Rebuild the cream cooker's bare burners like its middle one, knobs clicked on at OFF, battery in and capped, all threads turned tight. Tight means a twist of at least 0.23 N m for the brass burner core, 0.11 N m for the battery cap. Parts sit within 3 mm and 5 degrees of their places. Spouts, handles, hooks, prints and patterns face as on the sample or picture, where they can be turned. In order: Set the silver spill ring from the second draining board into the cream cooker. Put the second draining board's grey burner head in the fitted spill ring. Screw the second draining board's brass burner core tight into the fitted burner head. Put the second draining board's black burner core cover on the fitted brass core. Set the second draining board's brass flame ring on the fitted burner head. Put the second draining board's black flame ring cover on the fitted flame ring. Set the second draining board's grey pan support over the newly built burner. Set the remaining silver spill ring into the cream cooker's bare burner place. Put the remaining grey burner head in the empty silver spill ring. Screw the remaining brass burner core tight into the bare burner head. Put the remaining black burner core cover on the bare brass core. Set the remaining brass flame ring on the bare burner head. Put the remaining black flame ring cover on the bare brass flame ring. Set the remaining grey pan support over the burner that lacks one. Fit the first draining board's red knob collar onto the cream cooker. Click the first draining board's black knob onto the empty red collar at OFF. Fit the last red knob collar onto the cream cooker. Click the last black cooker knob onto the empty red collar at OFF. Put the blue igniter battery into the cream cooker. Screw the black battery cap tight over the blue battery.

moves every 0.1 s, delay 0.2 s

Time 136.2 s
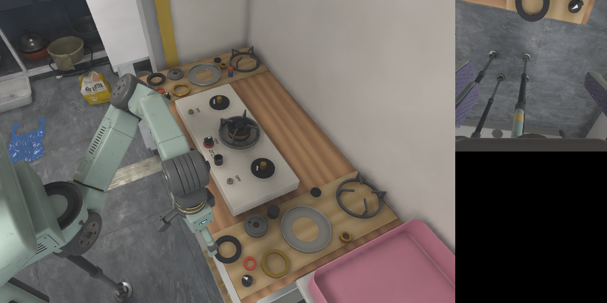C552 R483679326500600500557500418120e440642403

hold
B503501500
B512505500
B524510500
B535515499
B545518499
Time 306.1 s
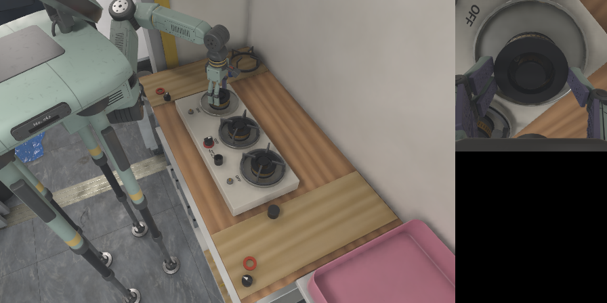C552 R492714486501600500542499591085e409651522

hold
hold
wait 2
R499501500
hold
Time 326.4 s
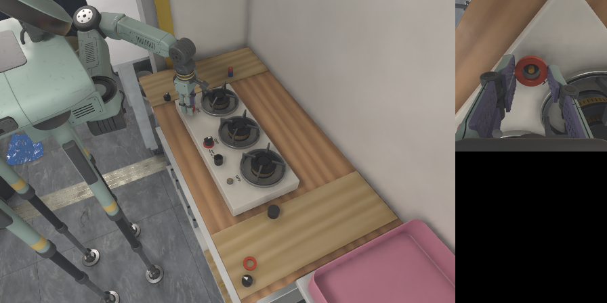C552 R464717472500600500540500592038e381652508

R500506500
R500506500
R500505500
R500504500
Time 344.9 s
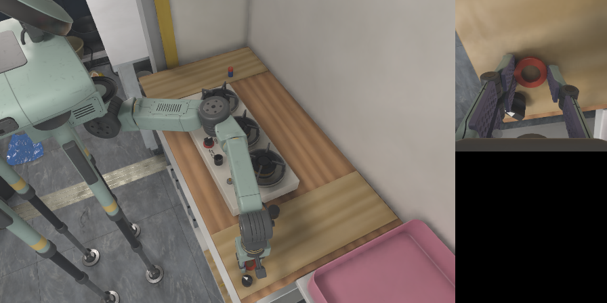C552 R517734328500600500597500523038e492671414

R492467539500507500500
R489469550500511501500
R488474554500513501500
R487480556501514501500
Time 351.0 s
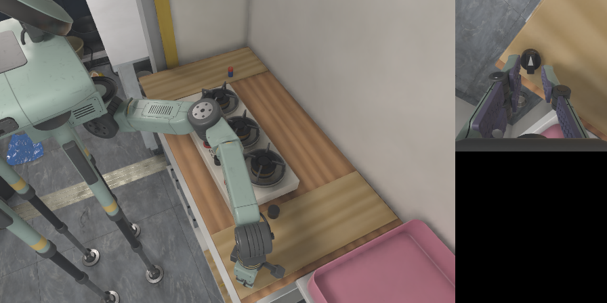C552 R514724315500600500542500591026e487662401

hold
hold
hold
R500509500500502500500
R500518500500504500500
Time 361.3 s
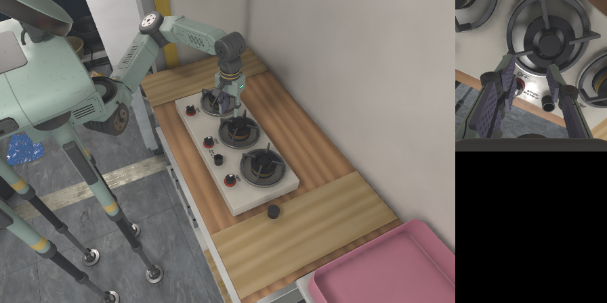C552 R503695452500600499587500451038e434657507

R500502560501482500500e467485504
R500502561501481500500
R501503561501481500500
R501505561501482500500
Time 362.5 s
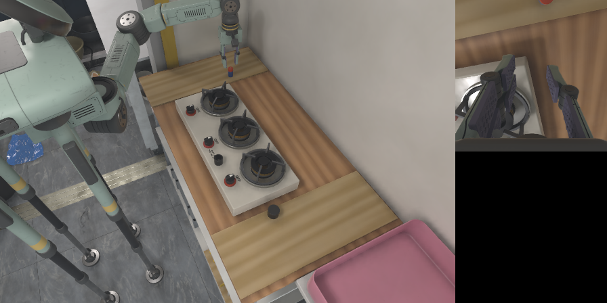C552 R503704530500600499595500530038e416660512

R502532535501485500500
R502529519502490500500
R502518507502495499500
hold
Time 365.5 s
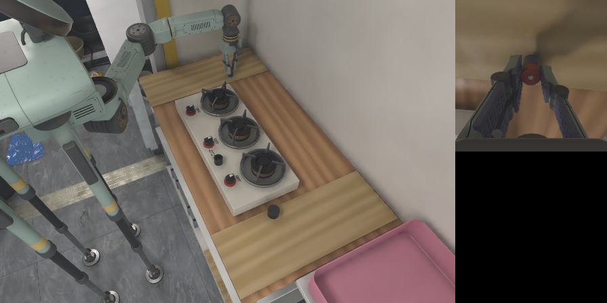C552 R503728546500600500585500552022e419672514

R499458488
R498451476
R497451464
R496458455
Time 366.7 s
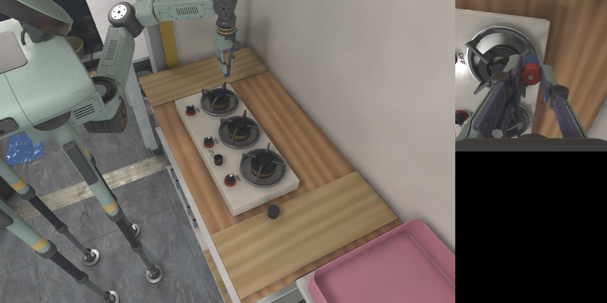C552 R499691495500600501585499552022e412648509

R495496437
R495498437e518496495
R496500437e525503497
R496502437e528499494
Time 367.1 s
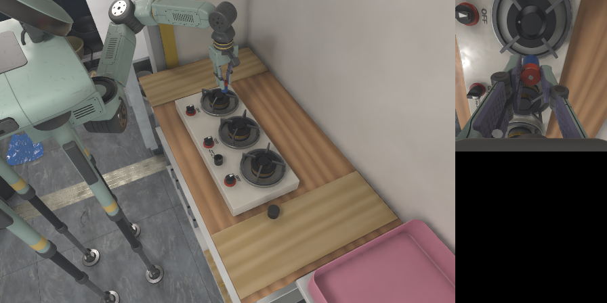C552 R497689469500600501585499552022e417644506

R495505438e534504493
R495507438e537505491
R496510439e540505487
R496513440e544508484
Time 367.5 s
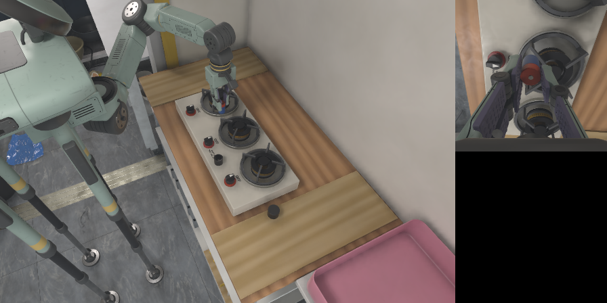C552 R495690442500600501585499552022e431645503

R495519441e543506481
R496523446e542509480
R497527460e537519485
R499526476e524519492
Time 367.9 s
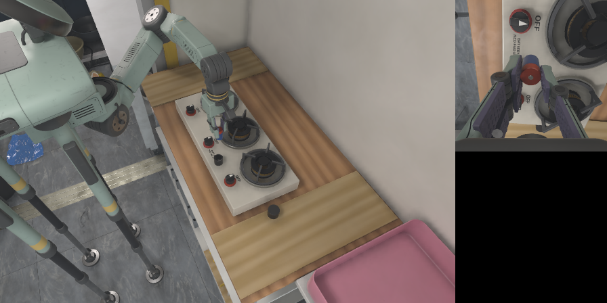C552 R493698417500600501585500552022e449647495

R500517489
hold
hold
R500500501
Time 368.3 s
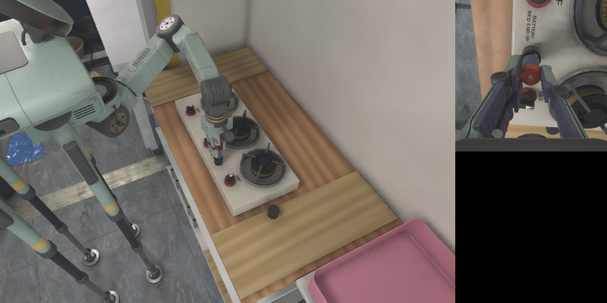C552 R492705411500600500585500552022e455652493

hold
hold
R500501500
R500503500
R500505500
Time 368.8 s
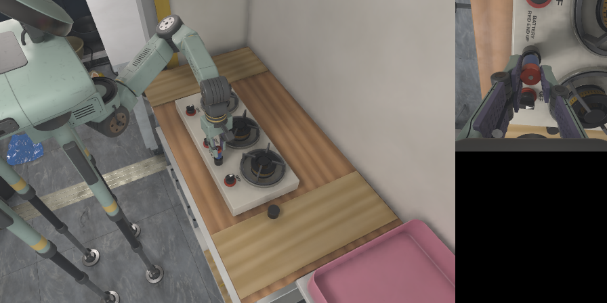C552 R492706411500600500585500552022e455652493

R500505500
R500505500
R500505500
R500505500
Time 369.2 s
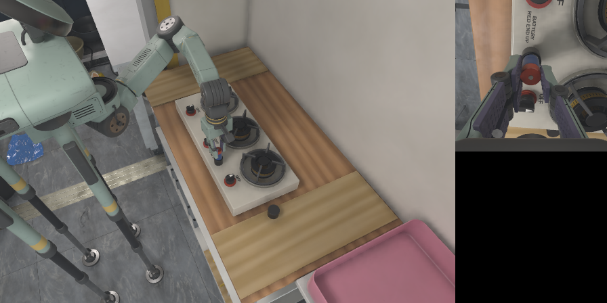C552 R492708411500600500585500552022e455653493

R500505500
R500505500
R500505500
R500505500
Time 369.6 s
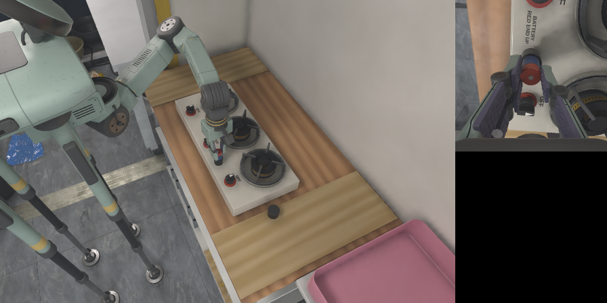C552 R493710411500600500585500552022e456654493

R500505500
R500505500
R500505500
R500505500
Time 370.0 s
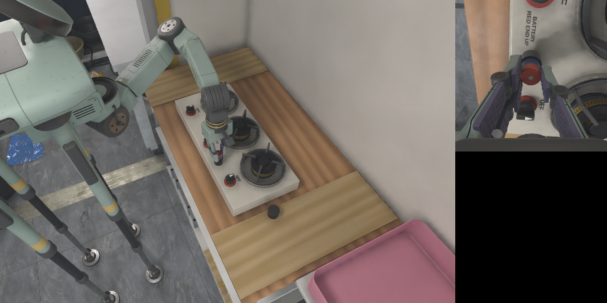C552 R492712411500600500585500552022e456655494

R500505500
R500504500
hold
R500500500
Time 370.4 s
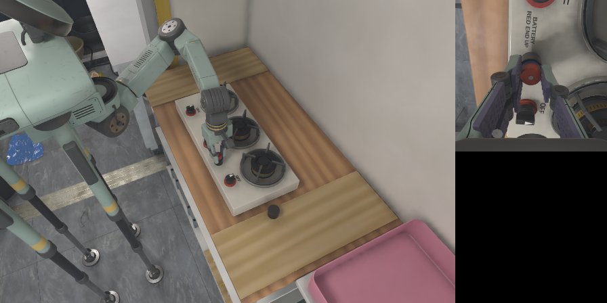C552 R493714411500600500585500552022e456656494

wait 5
R500500500500500500514
hold
hold
hold
hold
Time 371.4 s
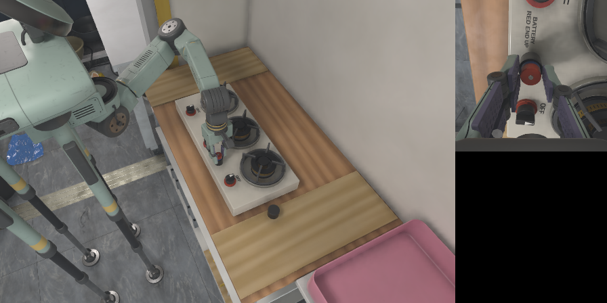C552 R493714411500600500585500552036e456656494

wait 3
R501488499500500500516
R504476496
R516469485500497500500
R529470473500494500500
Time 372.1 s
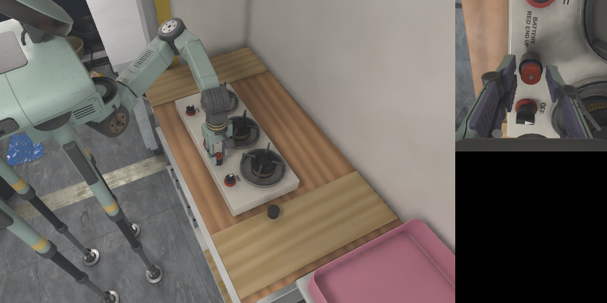C552 R493711411500600500585500552041e456654493

R537474465500491500500
R540478462500490500500e535494457
R540485461500489500500e537506456
R542492461500488500500e533505454
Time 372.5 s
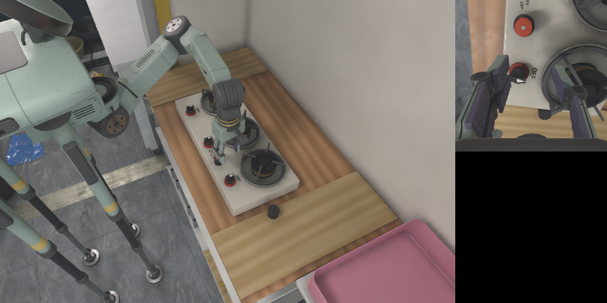C552 R508697397500600500579500562052e468648477

R542500461500488499500e527502453
R542507460500488499500
R539521463500489499500
R535533468500489498500
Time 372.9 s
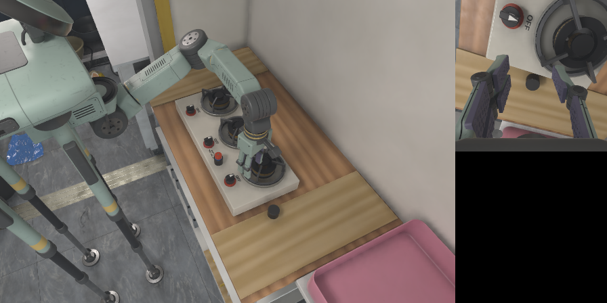C552 R523696382499600500569501573052e481650457

R526544477500488498500
R518550484500488499500
R510547491500491499500
R504537497500494499500
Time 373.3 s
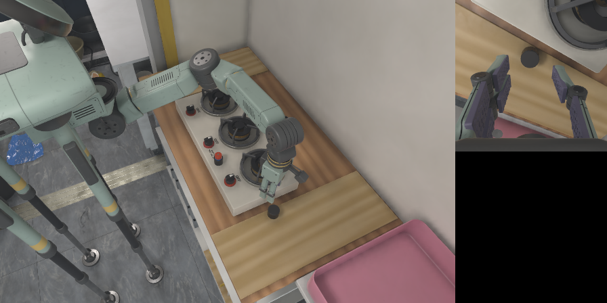C552 R536710370499600500555500584052e488658444

R500521500499497499500
R500507501
hold
hold
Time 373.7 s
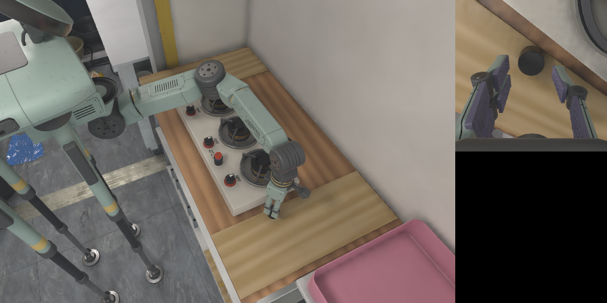C552 R538723368500600500548500588052e489662444

R500512499
R500523500
R500524500
R500518500
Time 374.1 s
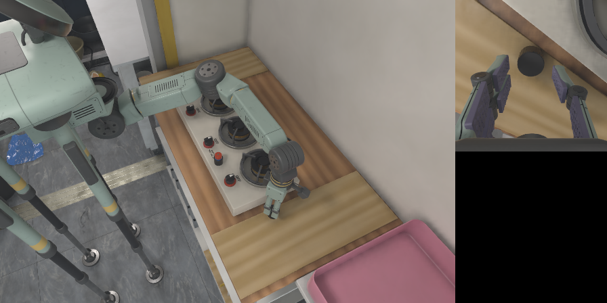C552 R538728368500600500548500587052e489664444

R500509500
hold
hold
R500500500
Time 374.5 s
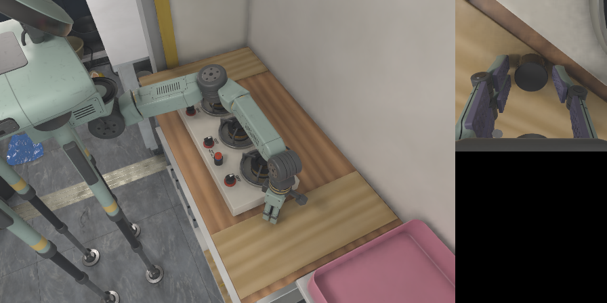C552 R538732368500600500548500587052e490667445

R500500500501500500460
R500500500501500500460
R500500500500500500460
R500500500500500500460
R500500500500500500461
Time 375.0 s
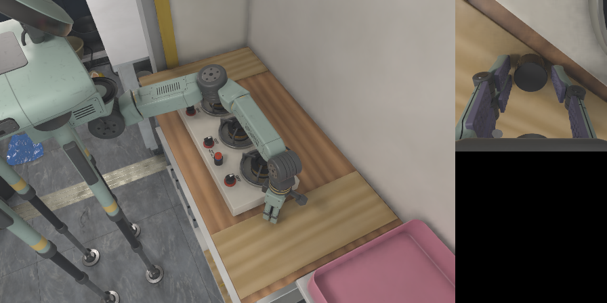C552 R538732368500600500548500587039e490667444

hold
hold
hold
hold
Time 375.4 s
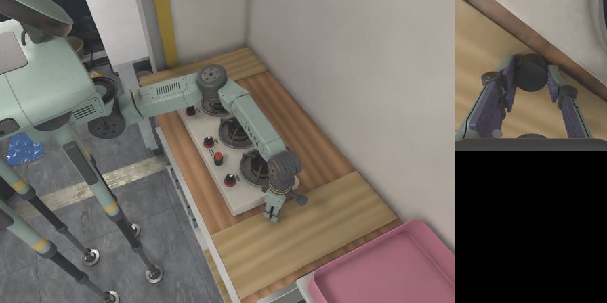C552 R538732368500600500548500588036e490667444

hold
R500487500
R499473501500498500500
R497456503500490500500
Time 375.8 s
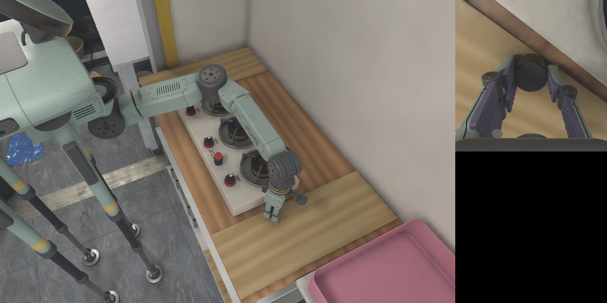C552 R538732368500600500548500587036e490666444

R493446506500481500500
R487442512500471500500
R480446519500464500500
R472454526500461501500e482477529
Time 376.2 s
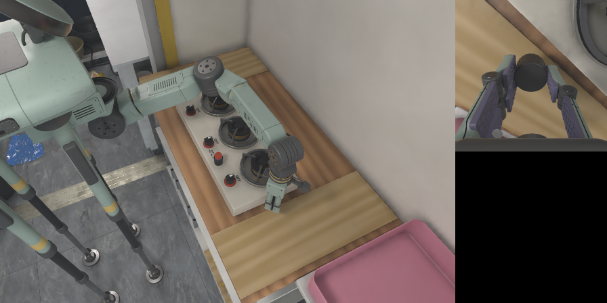C552 R536713370501600500531500595036e486654447

R465464533500460501500e481487538
R460478538500460501500e480498545
R457489541500460501500e474497547
R456501542500461502500e470498547
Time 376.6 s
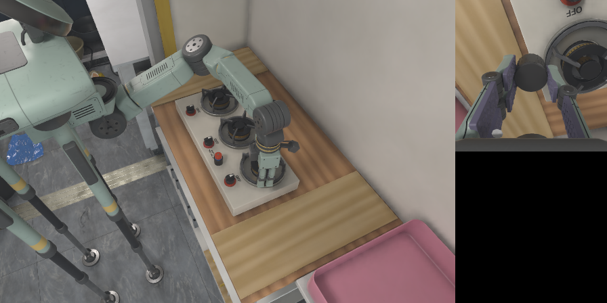C552 R523694382501600500473501596036e477647463

R456509542500461502500e470506546
R457518540500461501500e467507545
R460523538500462501500e463502540
R468525530500468502500e470505531
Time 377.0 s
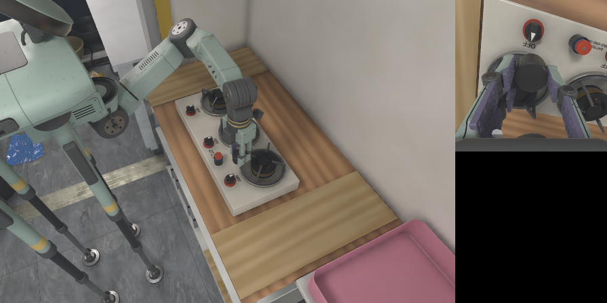C552 R504695400501600500425501566036e463648483

R478524520500477501500e485518522
R490516509500488501500e497518511
Re501508503
R500500500
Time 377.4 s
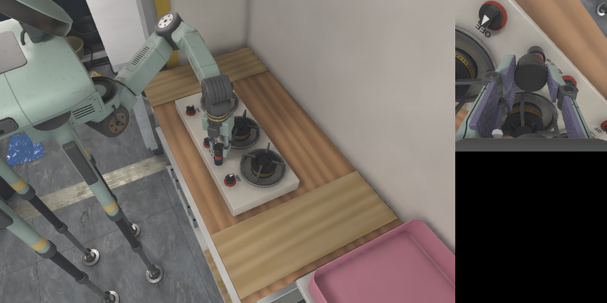C552 R492705411500600500405501530036e455652493

hold
hold
R500502500
R500504500
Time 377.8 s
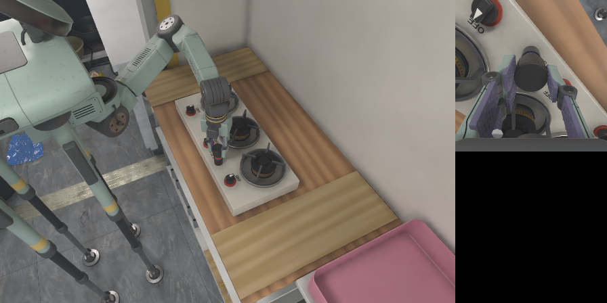C552 R492706411500600500404500529036e455653493

R500505500
R500505500
R500505500
R500504500
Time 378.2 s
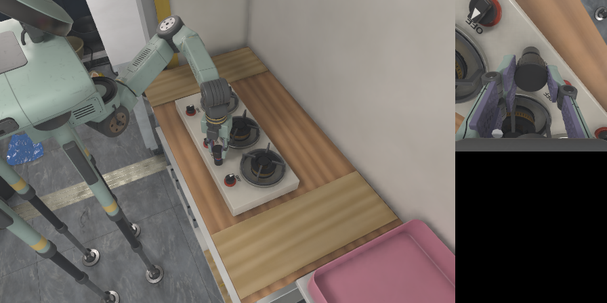C552 R492708411500600500404500529036e455653493

R500504500
R500505500
R500505500
R500505500
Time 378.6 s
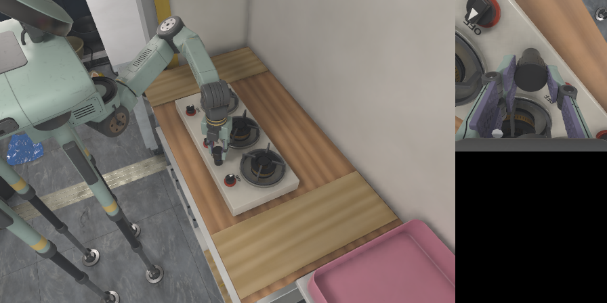C552 R492709411500600500404500529036e456654493

R500505500
R500505500
R500505500
R500504500
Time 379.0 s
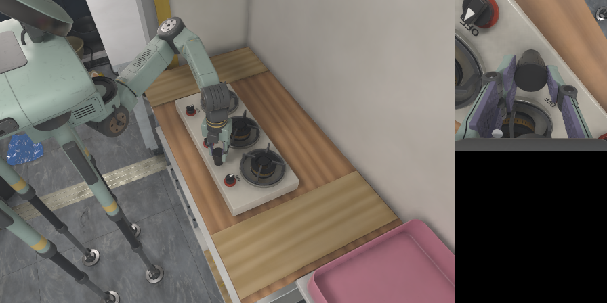C552 R492712411500600500404500529036e456655494

R500504500
R500500500
hold
hold
hold
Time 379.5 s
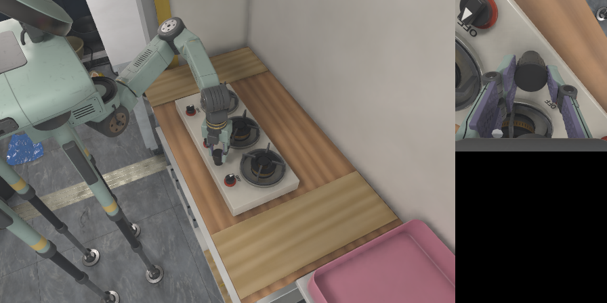C552 R492712411500600500404500529036e456655494

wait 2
R500500500500522500500
R500500500500543500500
R500500500500552500500
R500500500500553500500e508522501
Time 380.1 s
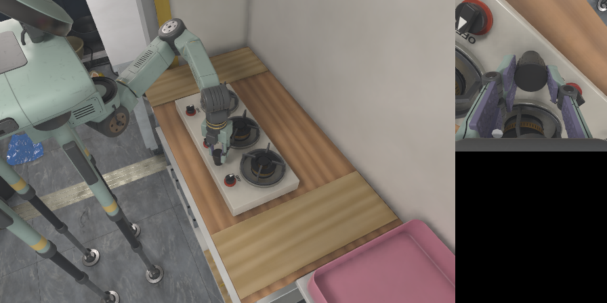C552 R492713411500600500418500557036e457658494

R500500500500553500500
R500500500500554500500e503510501
R500500500500553500500e501503500
R500500500500553500500e501503500
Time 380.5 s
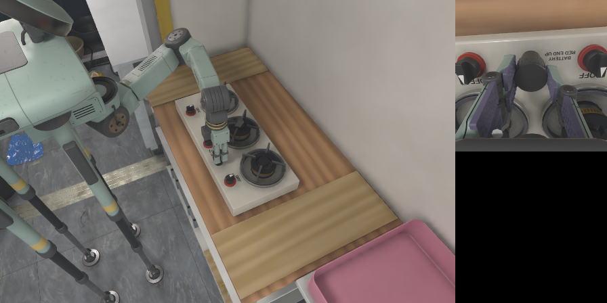C552 R492713411500600500482500598036e460665494

R500500500500553500500e498496501
R500500500500553500500
R500500500500554500500e500500500
R500500501500553500500e499500501
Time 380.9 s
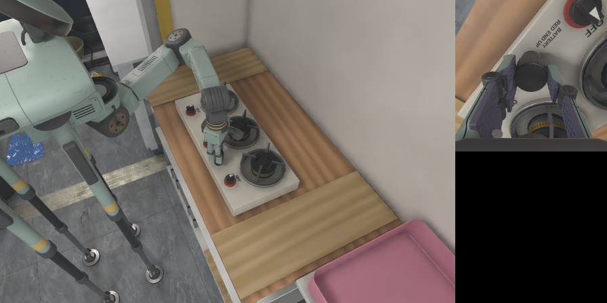C552 R492713411500600500565500576036e460666494

R500500501500553500500e499500501
R500500501500554500500e499497499
R500500501500554500500
R500500501500553500500e499500501
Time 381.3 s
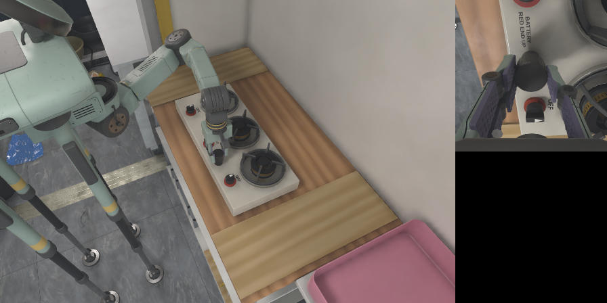C552 R492713411500600500599500517036e460665494

R500500501500554500500e499498500
R500500501500554500500e500501500
R500500501500553500500e499497499
R500500501500553500500
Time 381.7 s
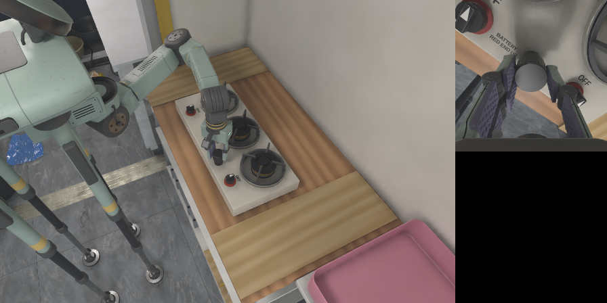C552 R492713411500600500581500442036e460666494

R500500501500553500500e500501500
R500500501500553500500e500497498
R500500501500553500500
R500500501500553500500e500499499
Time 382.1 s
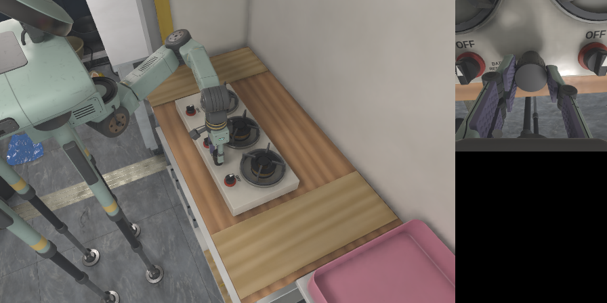C552 R492713411500600500517500401036e460666494

R500500501501553500500e501498498
R500500500500554500500
R500500500500554500500
R500500500501551500500
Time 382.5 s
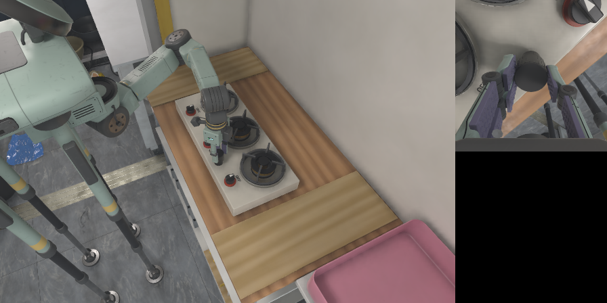C552 R492713411500600500442500418036e460668494

R500500500500531500500
R500500500500511500500
hold
hold
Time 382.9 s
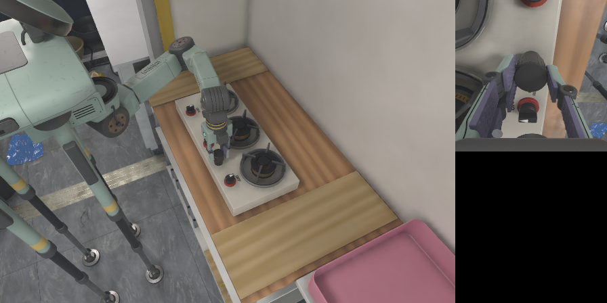C552 R492713411500600500411500455036e462673494

R500500500500500500510
hold
hold
hold
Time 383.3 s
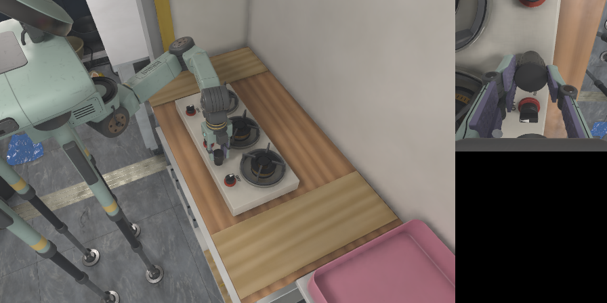C552 R492713411500600500411500455045e462673493

R500500500500496500500
R500500500500475500500
R500500500500452500500
R500500500500442500500
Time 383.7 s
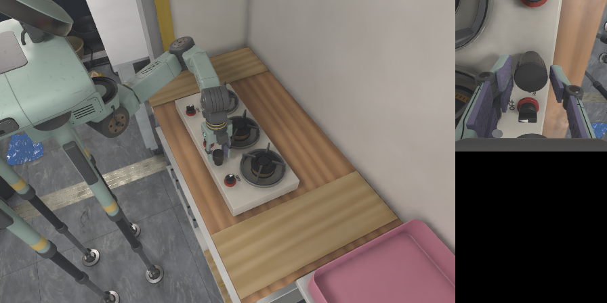C552 R492713411500600500419500442046e462671494

R500500500500440500500
R500500500500440500500e491475500
R500499500500439500500
R500499500500439500500
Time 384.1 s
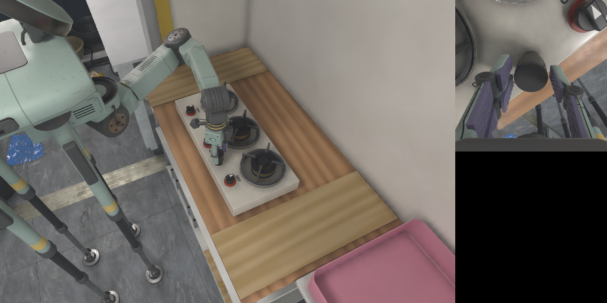C552 R492713411500600500493500400046e459662494

R500500500500439500500
R500500500500440500500e496489499
R500500500500439500500e498495500
R500500500500439499500e500503502
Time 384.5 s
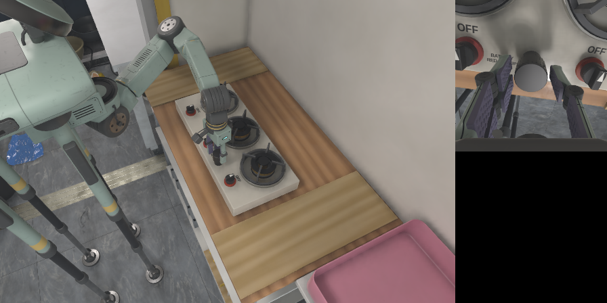C552 R492713411500600500573500432046e455653493

R500500500500439499500e498497500
R500500500500440500500e500501500
R500500500500439500500e500501501
R500500500500438500500e501503501
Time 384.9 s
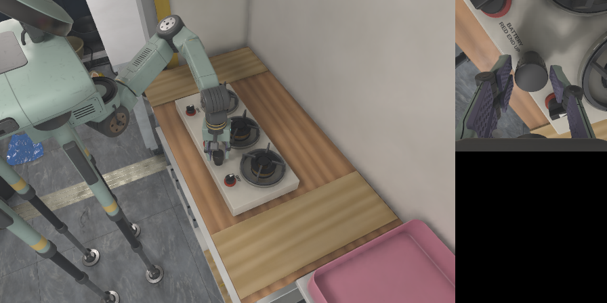C552 R492713411500600500596500526046e455653493

R500500500500440500500e499498500
R500500500500439500500e500500500
R500500500500439500500e501503501
R500500500500439500500e500500500
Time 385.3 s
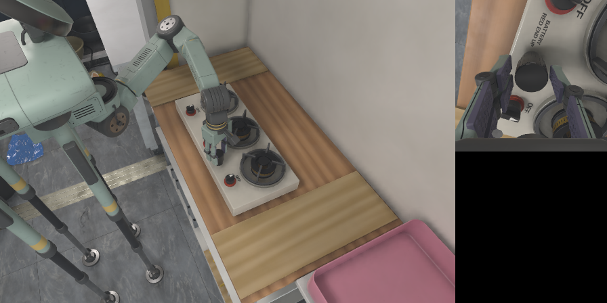C552 R492713411500600500539500592046e455653493

R500500500500440500500e500499499
R500500500500440500500e499498500
R500500500500439500500e501503500
R500500500500438500500e499498499
